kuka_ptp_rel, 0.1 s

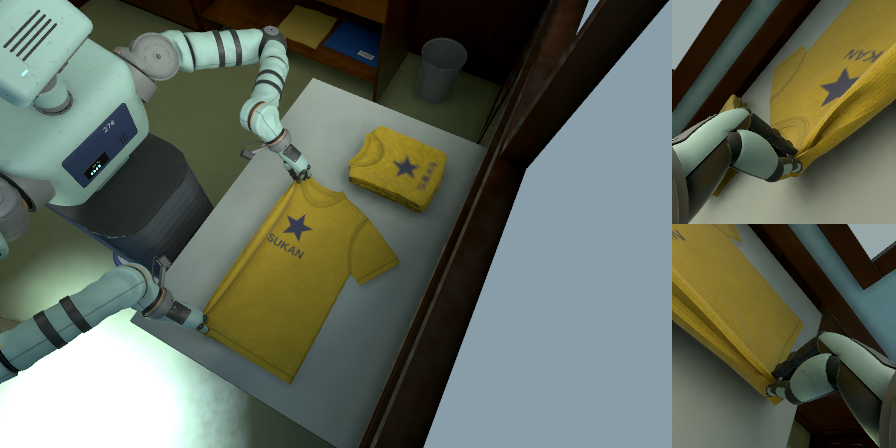R joints 89 80 -81 131 -156 80 -118, 510 -212 51, 0 0 -100, 100 0 0, 1, tips 13 28 105, 18 42 105, 3 42 105. L joints 55 69 -38 130 75 -100 97, 512 218 53, 0 0 -100, -100 0 0, 0, tips 13 -28 105, 18 -41 105, 4 -41 106. Torso joints 128. Base. Camera 846 -211 912, -19 38 -91, 88 47 1

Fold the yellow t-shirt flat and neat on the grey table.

R: PTP_REL {A1 -1.00, A2 0.01, A3 -0.54, A4 1.08, A5 -1.91, A6 0.28, A7 1.22}
R: GRIP(0.0)
L: PTP_REL {A1 -1.22, A2 0.16, A3 -0.22, A4 0.86, A5 -1.29, A6 0.41, A7 0.41}
